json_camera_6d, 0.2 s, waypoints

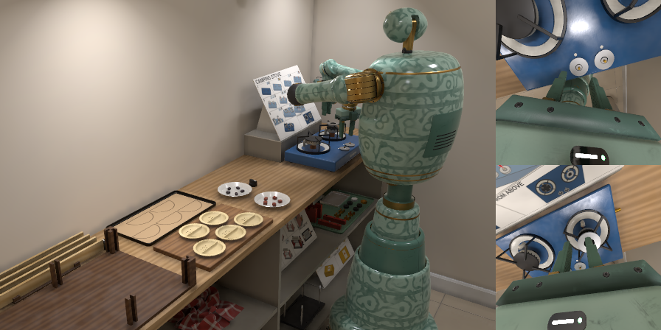R 377 -254 2456, -1 93 36, 68 -26 68, 26. L 441 -140 2298, -3 91 41, 88 -17 44, 43. Base. Camera 1706, 0 -93 -37
{"right": {"position": [0.377, -0.254, 2.456], "rotation": [-0.730, -0.252, 0.635, 0.683, -0.262, 0.682], "gripper": 0.026}, "left": {"position": [0.441, -0.140, 2.298], "rotation": [-0.466, -0.377, 0.801, 0.884, -0.167, 0.436], "gripper": 0.043}, "base": [0.000, 0.000, 0.000]}

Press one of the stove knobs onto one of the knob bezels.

{"right": {"position": [0.377, -0.254, 2.456], "rotation": [-0.731, -0.252, 0.635, 0.683, -0.262, 0.682], "gripper": 0.026}, "left": {"position": [0.441, -0.139, 2.297], "rotation": [-0.527, -0.317, 0.788, 0.850, -0.190, 0.492], "gripper": 0.043}, "base": [0.000, 0.000, 0.000]}
